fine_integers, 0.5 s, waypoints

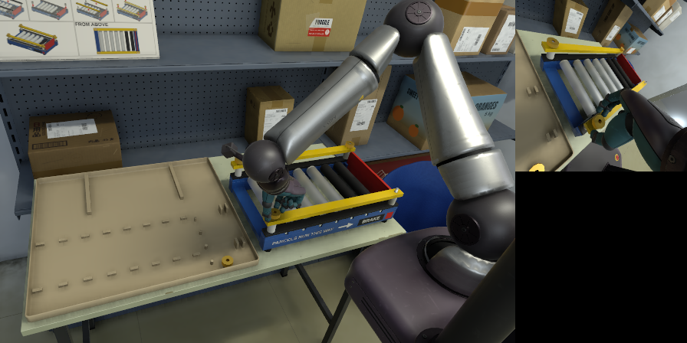R 381 186 131, 0 1 -100, 50 -86 -1, 34, tips 15 22 124, 24 72 125, 6 71 125, -10 41 64, -21 39 59. Base. Camera -156 539 710, 71 -38 -59, -39 -91 13
38107,18639,13116,-30228,-8184,37,3432,1504,2226,12419,2363,7177,12495,645,7139,12543,-984,4075,6380,-2141,3877,5892,0,0,0

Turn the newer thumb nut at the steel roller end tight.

37905,18531,13145,-19686,-24475,-5,3415,1514,2190,12419,2384,7191,12520,642,7146,12539,-983,3987,6572,-2073,3882,5963,-2,-31,1
